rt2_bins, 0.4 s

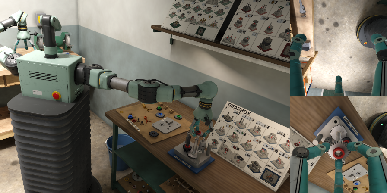R -46 -802 187, 0 0 -100, 36 93 0, 41, tips 0 -29 146, 25 14 146, -24 14 146. L 460 449 321, 0 0 -100, 0 -100 0, 142, tips 0 82 147, 71 -41 147, -71 -41 147. Base. Camera -1051 -624 842, 89 10 -44, 15 -98 9

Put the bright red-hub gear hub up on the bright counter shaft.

0 128 128 108 128 128 128 208 128 128 128 128 128 128 128 128 128 128 128 128 128 128 128 0 128 128 128 128 128 128 128 128 128 128 128 128
